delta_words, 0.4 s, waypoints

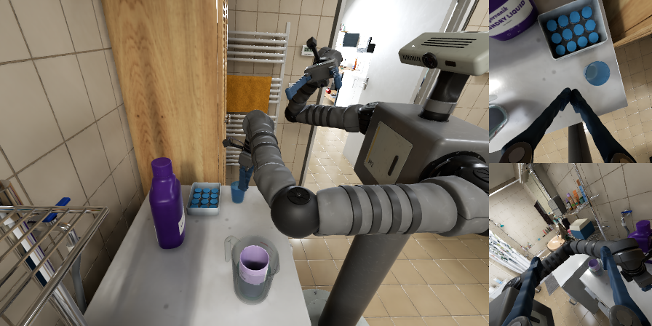R 199 127 656, -41 21 -89, -81 37 46, 124. L 21 493 671, -14 99 7, 45 0 89, 0. Camera 627, 3 50 86, 100 -5 0

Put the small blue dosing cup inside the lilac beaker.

R right 0 tipaway 0 L left 16 down 16 away 80 tipnear 2 tipright 4
